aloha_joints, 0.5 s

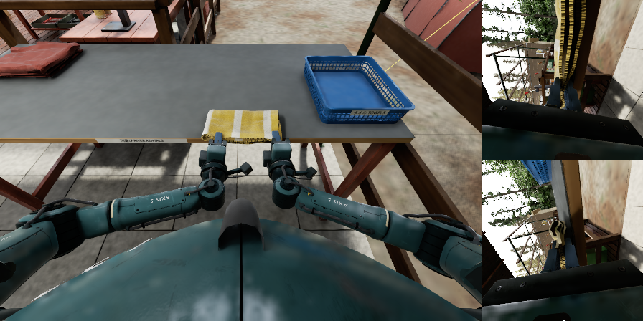R joints 31 31 -71 103 -46 -65 0, 540 -106 803, 99 0 -11, -11 -3 -99, 10. L joints 37 26 -80 101 -44 -73 -5, 534 70 804, 99 0 -11, -11 16 -98, 9. Torso joints 321. Base. Head 0 52. Camera 104 0 1242, 62 0 -79, 0 -100 0
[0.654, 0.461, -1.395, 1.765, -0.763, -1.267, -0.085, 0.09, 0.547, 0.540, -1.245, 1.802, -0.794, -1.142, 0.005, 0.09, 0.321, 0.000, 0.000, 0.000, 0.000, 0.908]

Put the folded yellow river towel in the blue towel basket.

[0.688, 0.467, -1.345, 1.847, -0.585, -1.306, -0.155, 0.04, 0.589, 0.549, -1.208, 1.883, -0.599, -1.187, -0.135, 0.05, 0.322, 0.000, 0.000, 0.000, 0.000, 0.907]
